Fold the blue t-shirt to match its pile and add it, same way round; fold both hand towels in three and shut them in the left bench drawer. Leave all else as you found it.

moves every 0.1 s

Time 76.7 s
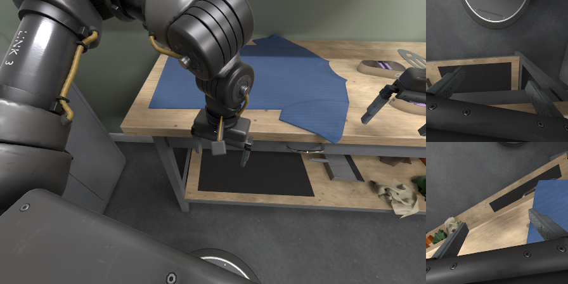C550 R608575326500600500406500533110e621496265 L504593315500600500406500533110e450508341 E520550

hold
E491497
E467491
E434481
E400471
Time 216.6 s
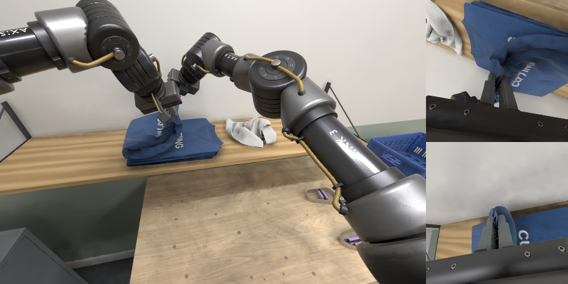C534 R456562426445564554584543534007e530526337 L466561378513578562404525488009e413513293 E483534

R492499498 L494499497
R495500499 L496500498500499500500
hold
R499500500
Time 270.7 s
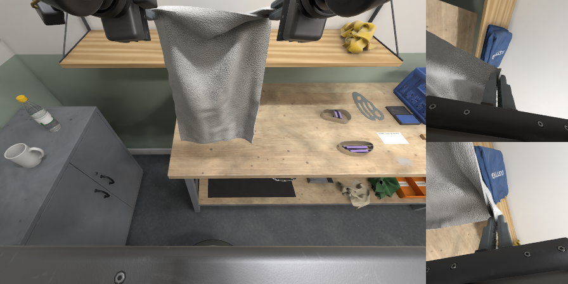C554 R529531350489547588505412547005e587467279 L470531349509547588493412548005e411471282 E500554

hold
hold
hold
hold
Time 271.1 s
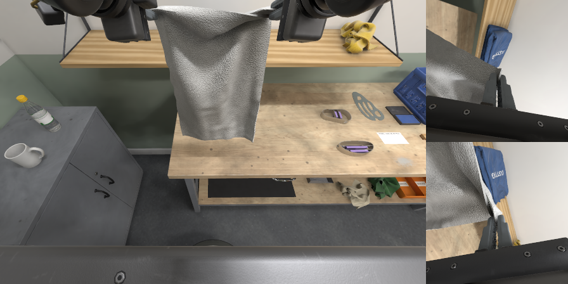C554 R529531350489547588505412547005e587467279 L470531349509547588493412548005e411471282 E500554

hold
hold
hold
hold
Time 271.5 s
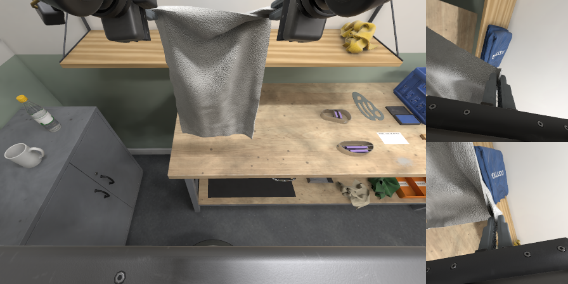C554 R529531350489547588505412547005e587467279 L470531349509547588493412548005e411471282 E500554

hold
hold
hold
hold
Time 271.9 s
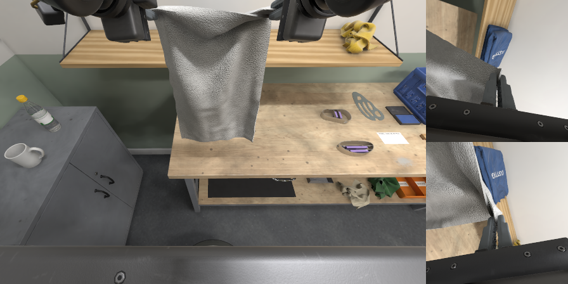C554 R529531350489547588505412547005e587467279 L470531349509547588493412548005e411471282 E500554

hold
hold
R501501495499500500500 L500501495499500500500
R502503489497500500500 L500503490497500501500
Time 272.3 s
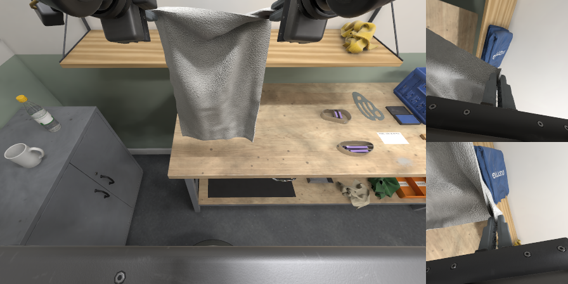C554 R529531348489548587505413548005e588467278 L470531348509548587493413548005e411470281 E500554

R502504483495500499500 L501504483495500501500
R503505478493501499500 L502505478493500501500
R503506475492501499500 L503506475493500501500
R503507475492500498500e504498492 L502507475493500501500
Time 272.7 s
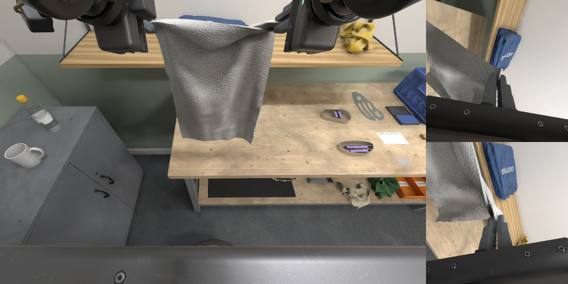C554 R530534340490556582504417556005e589466274 L471534339508555583495417556005e412468278 E500554

R503507476492500498500e506500497 L502507476492500501500
R503507478493501499500e505500496 L502506479492500501500
R502506483494501499500 L502506483493500501500
R501504487495500499500 L501504487
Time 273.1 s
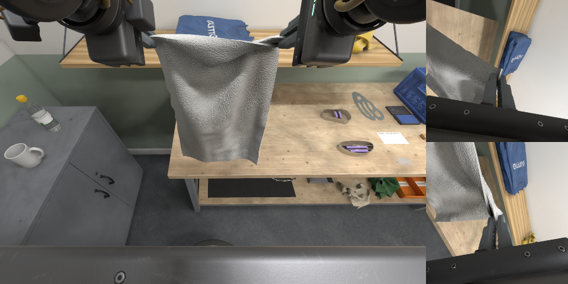C554 R531536331491563577503423563005e591465272 L472536331507563577496423564005e412466274 E500554

R500502492 L500502492498500500500
hold
L500500500499500500500
hold
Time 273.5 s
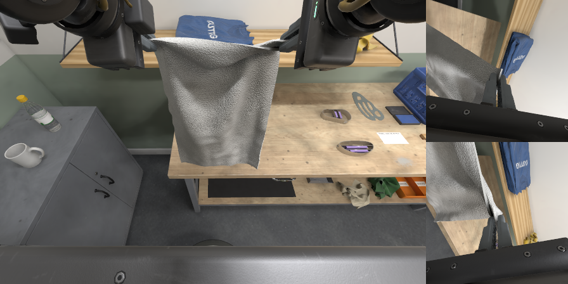C554 R531537330491564576503424565005e591465271 L472537330507564576496424564005e412466273 E500554

hold
hold
B499500500
B492500500
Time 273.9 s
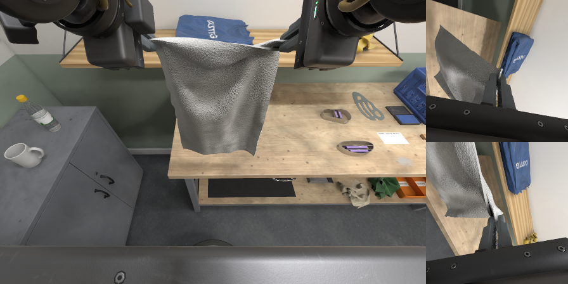C554 R531537330491564576503424565005e591465271 L472537330507564576496424565005e412466273 E500554

B484500500
B481500500
B488500500
hold
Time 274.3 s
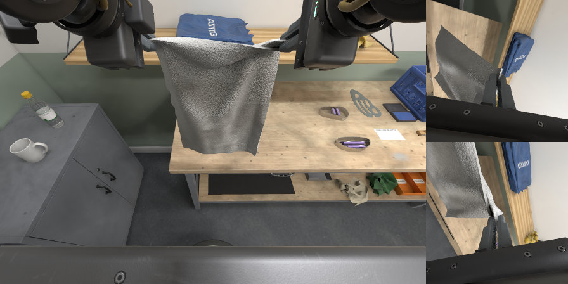C554 R531536330491564577503423564005e591465274 L472536330507564577496423564005e412466276 E500554

hold
hold
hold
hold
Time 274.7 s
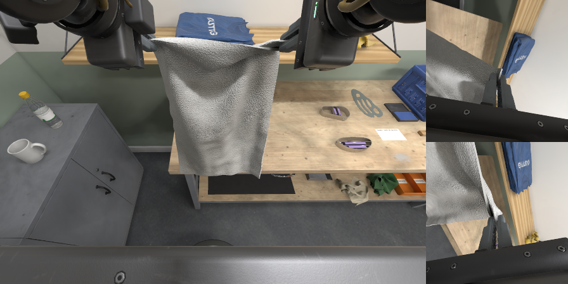C554 R531537330491565576503424565005e591465269 L472537329507565576496424565005e412466272 E500554

hold
hold
hold
hold
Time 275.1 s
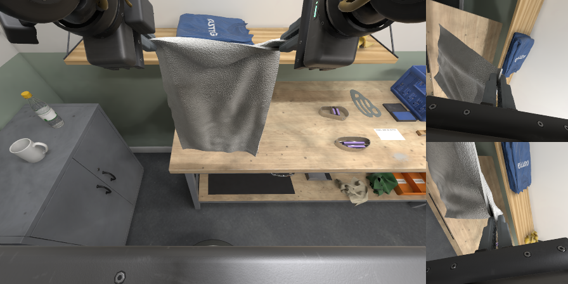C554 R531536330491564576503424564005e591465272 L472536330507564577496423564005e412466274 E500554

hold
hold
hold
R500501497 L500501497
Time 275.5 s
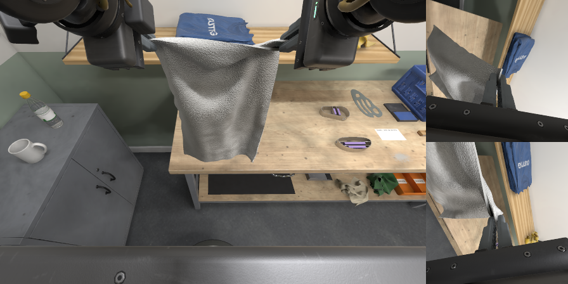C554 R531537330491564576503424565005e591465271 L472537330507564576496424565005e412466273 E500554

R500505497e500506500 L500505497e500506500
R500512499e501513499 L500512499e499513499
R500518502e501520499 L500518501e499520499
R500523502e500522500 L500523502e500522500
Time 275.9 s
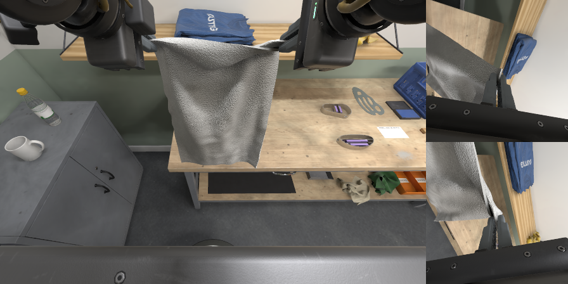C554 R531537330491564576503424565005e591464271 L472537329507564576496424564005e412465274 E500554

R500527501e498523502 L500527501e501523502
R500527499e498523503 L500527500e502523503
R500524499e499522502 L500524499e501523502
R500522499e500522500 L499522499e499522500
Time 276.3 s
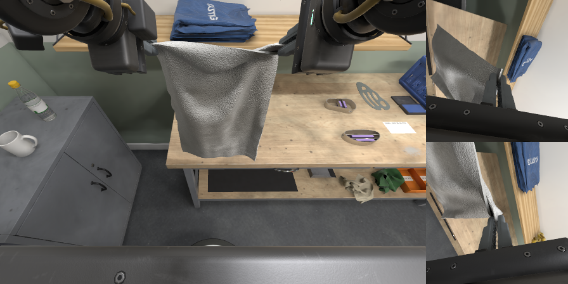C554 R531538330491564576503424565005e590464272 L472538330507564576496424564005e413465275 E500554

R500521500e501521500 L499521499e499521499
R500521500e501522499 L500520500e499521499
R500521500e501522499 L500521500e500522500
R501522499e501522500 L500522500e500522500
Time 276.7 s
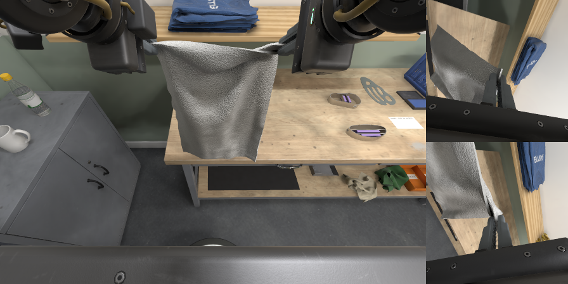C554 R531538330491564576503424565005e590464272 L472538330507564576496424565005e413465274 E500554

R501522499e500522501 L500522499e500522501
R500521500e501522500 L500520499e499522500
R500520500e501521499 L500520500e499522499
R500522500e500522500 L499522500e500522500
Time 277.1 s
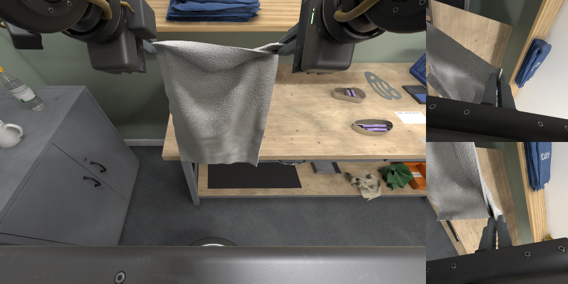C554 R531538330491564576503424565005e591464272 L472538330507564576496424565005e413465274 E500554

R500522500e500521500 L499522500e500522500
R500522500e500522500 L500521500e500522500
R500521500e501521499 L500521500e500521499
R501521499e501522499 L500521499e499522499
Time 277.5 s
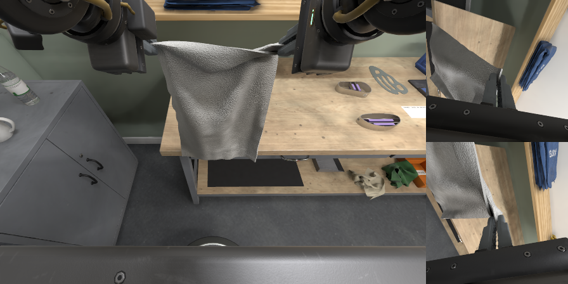C554 R531538330491564576503424565005e590464272 L472538330507564576496424564005e413465274 E500554

R500520499e501522499 L500520499e499522499
R500517500e502522497 L500517500e497522498
R500512500e503518497 L500512500e497518497
R500507500e502510498 L499507500e498510498
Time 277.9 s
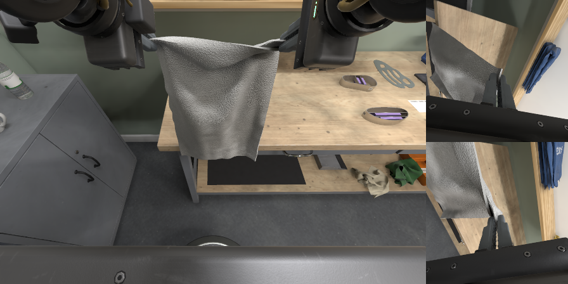C554 R531536330491564576503424565005e591464271 L472536330507564576496424564005e412465273 E500554

hold
hold
hold
hold
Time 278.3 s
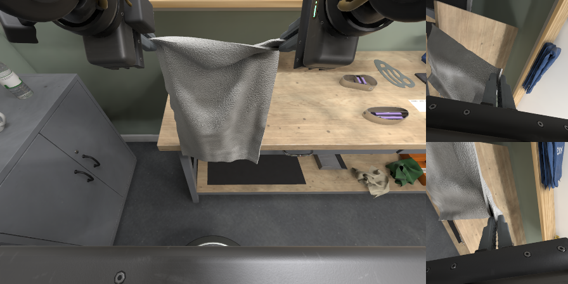C554 R531536330491564576503424565005e591465271 L472536330507564576496424564005e412466273 E500554

hold
hold
hold
hold
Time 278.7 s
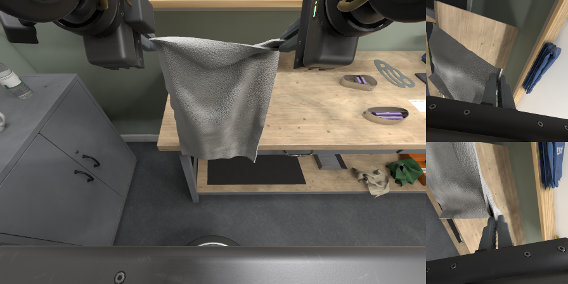C554 R531537330491564576503424565005e591465271 L472536330507564576496424564005e412466273 E500554

hold
hold
hold
hold
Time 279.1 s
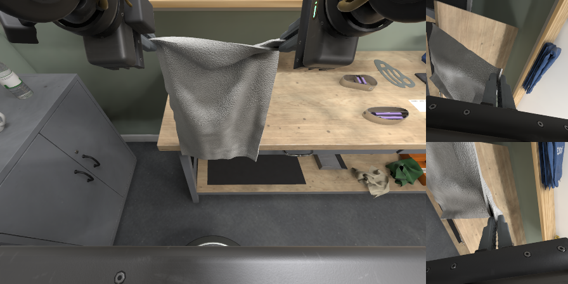C554 R531537330491564576503424565005e591465271 L472536330507564576496424564005e412466273 E500554

hold
hold
hold
hold
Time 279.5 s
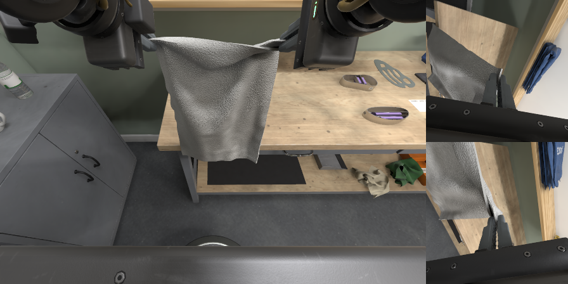C554 R531537330491564576503424565005e591465271 L472536330507564576496424564005e412466273 E500554

hold
hold
hold
hold
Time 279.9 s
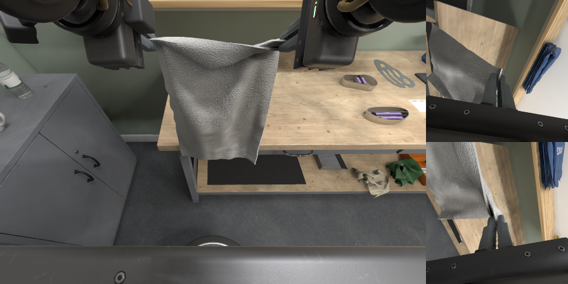C554 R531537330491564576503424565005e591465271 L472537330507564576496424564005e412466273 E500554

hold
hold
hold
hold
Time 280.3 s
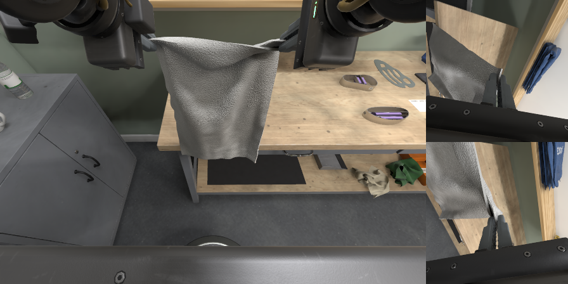C554 R531537330491564576503424565005e591465271 L472537330507564576496424564005e412466273 E500554

hold
hold
hold
hold
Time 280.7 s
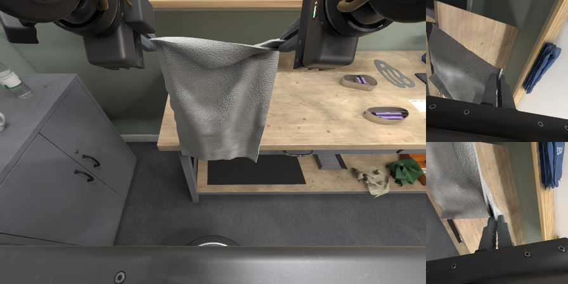C554 R531537330491564576503424565005e591465271 L472537330507564576496424564005e412466273 E500554

hold
hold
hold
R501501507 L500501507
R501503515501500500500 L500504515501500500500
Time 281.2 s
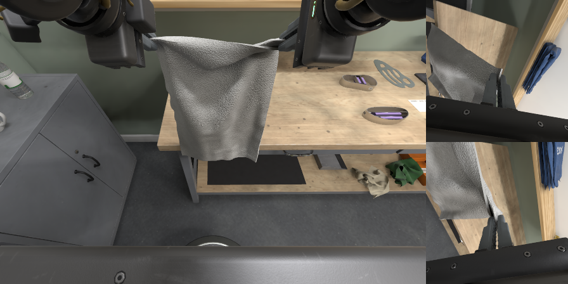C554 R531537332491564576503424564005e591465273 L472537332507564576496424564005e412466275 E500554

R502507526 L500507526
R502511532502500500500 L500510532502500500500
R502513534 L500513534
R501514532502501500500 L500515532502500499500
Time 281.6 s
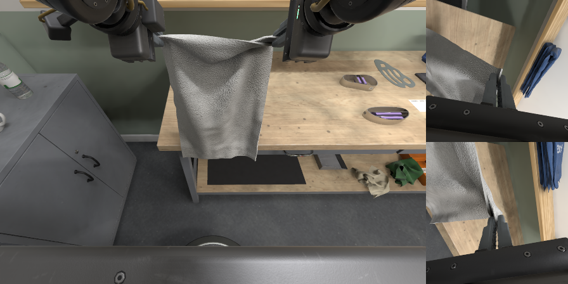C554 R531541344491563578503422563005e591470282 L472541344507562578496422563005e413471284 E500554

R501516530502501501500e497514525 L500516529502500499500
R501519528502500500500 L499518527502500500500
R501522526502500500500 L499521526502500500500e502517522
R501524526 L500524526e502518522
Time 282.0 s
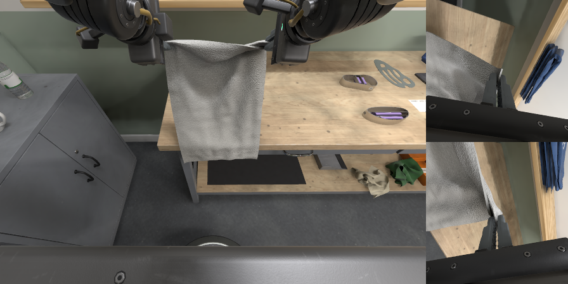C554 R531549356491560579504421561005e590477293 L472549356508560579496421561005e413478295 E500554

R502525526502500500500 L499525526502500500500e502520523
R501525525 L499525526e501521523
R501526525 L499525525501500499500
R501525525501500500500 L499525525501500499500
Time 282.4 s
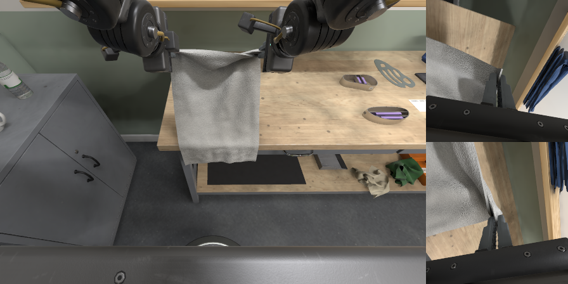C554 R531560367491559580504420560005e589486303 L472560366508559580496420560005e414487304 E500554

R502525526 L499524525
R501524526 L499524526501500500500
R502524526501501500500 L499524526
R502525525e499522517 L499524526501500500500
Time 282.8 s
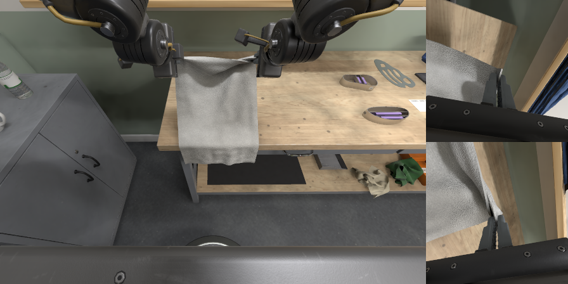C554 R531570377491559581504419559005e590496312 L472570377508559581496419559005e413498312 E500554

R501525525501500500500e499522515 L498524525
R501524526 L498524525
R502524526501500500500 L499523525501500500500e500522512
R502524525 L499523526e501521511
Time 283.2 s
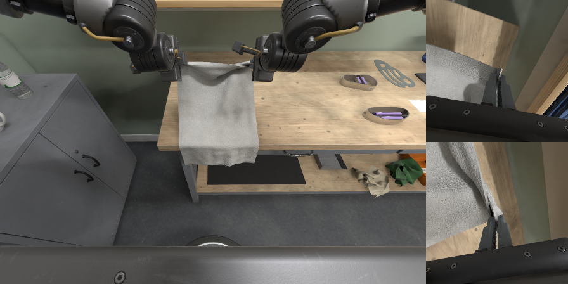C554 R531580388491558581504419559005e590506318 L471580388508558581496419558005e413508318 E500554

R502525525 L499524526e500523511
R502524526 L498524526e500524511
R502524526 L498524525e501523510
R502524525 L498524525e503523509
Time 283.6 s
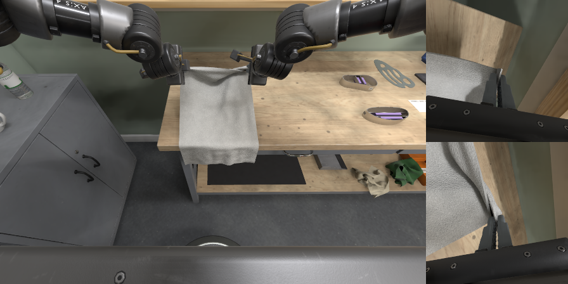C554 R531591399491558581504419558005e589516323 L471591398508558581496419558005e414517323 E500554

R502525525 L499524525e504523508
R502524526 L499523526e506522508
R502524526 L498523526e506523508
R502523526e495527509 L498523526e507522507
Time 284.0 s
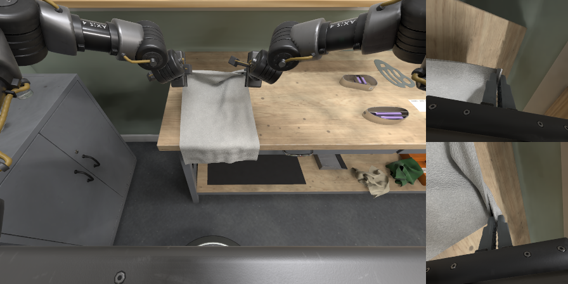C554 R531601409491558581504419558005e586525327 L471601409508558581496419558005e417527326 E500554

R502524526e497532508 L498524526e510522507
R502524526e493529507 L499523526500500500500
R503524526499500499500e487526507 L499523526499500500500e509530507
R502523526498500499500 L498523526498500500500e509531505
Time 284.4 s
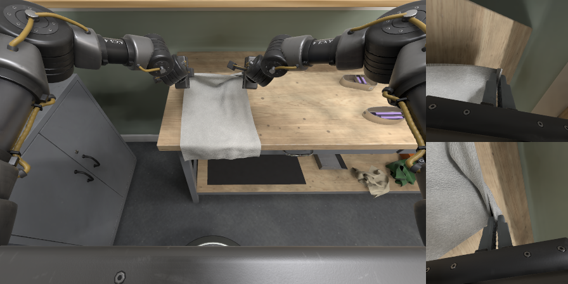C554 R531611420491559580504420560005e582537330 L471611420508559580496420560005e421537329 E500554

R501523526498501500500 L497524526498499500500
R501523526498501500500 L498522526498499500500
R503519521 L499518521
R503513516499500499500 L499513515499500500500
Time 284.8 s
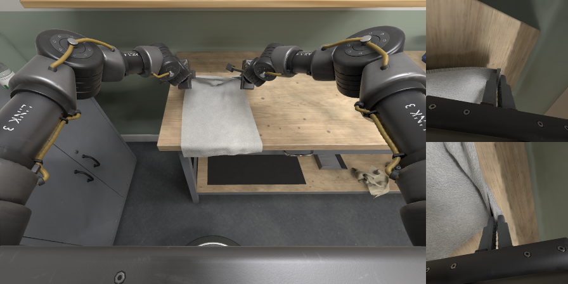C554 R531620429491561579504421562005e574547332 L471620429508561579496421562005e429548331 E500554

R502506508 L498506508
hold
hold
hold
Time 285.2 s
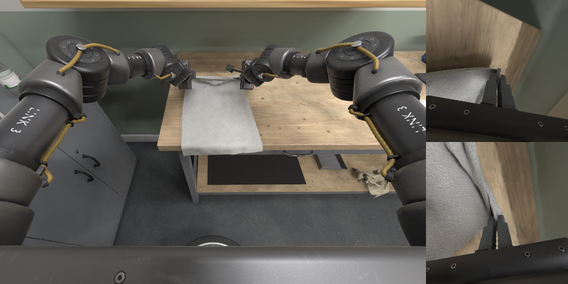C554 R531621431491562578503422562005e572549332 L471621431508562578496422562005e431551331 E500554

hold
hold
hold
hold
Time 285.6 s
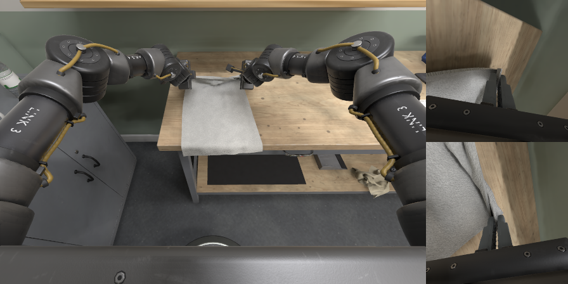C554 R531621431491562578503422562005e572549332 L471621431508562578496422562005e431551331 E500554

hold
hold
hold
hold
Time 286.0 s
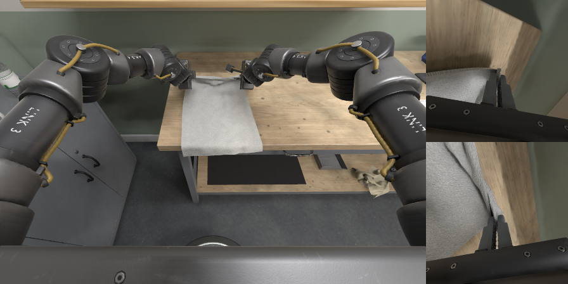C554 R531621431491562578503422562005e572549332 L471621431508562578496422562005e431551331 E500554

R501495497 L498495497
R501491493500500499500 L499490492500499499500
R500485489500499498500 L499485486500498498500
R500483485500499498500 L500483482
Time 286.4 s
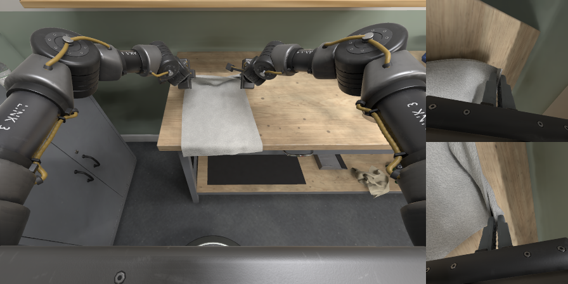C554 R531617427491562578502421562005e575546332 L471617426508561579494422562005e427548331 E500554

R501484483500499498500 L500484480500498498500
R501487482500499498500 L500486478e486481497
R501489481 L500488476499499498500
R501490480500499499500 L500490476
